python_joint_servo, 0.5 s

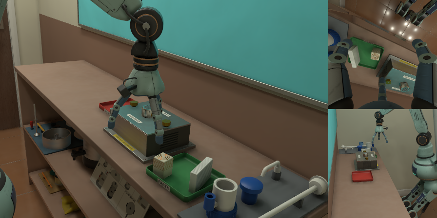R joints 33 7 111 6 55 -122, 340 -222 170, 0 0 -100, 8 100 0, 142, tips 0 -81 147, 70 40 147, -70 40 147. Torso joints 243. Base. Camera -60 -831 502, 56 74 -36, 81 -58 6
arm.servo_j([0.579, 0.114, 1.934, 0.108, 0.960, -2.125])
arm.gripper.move(0.142)
arm.move_thumb(0.000, -0.081, 0.147)
arm.move_index(0.070, 0.040, 0.147)
arm.move_middle(-0.070, 0.040, 0.147)
torso.move(0.243)
base.move(0.000, 0.000, 0.000)

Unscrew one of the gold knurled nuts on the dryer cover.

arm.servo_j([0.395, 0.202, 1.785, 0.074, 1.003, -0.900])
arm.gripper.move(0.105)
arm.move_thumb(0.000, -0.064, 0.147)
arm.move_index(0.049, 0.029, 0.147)
arm.move_middle(-0.049, 0.029, 0.147)
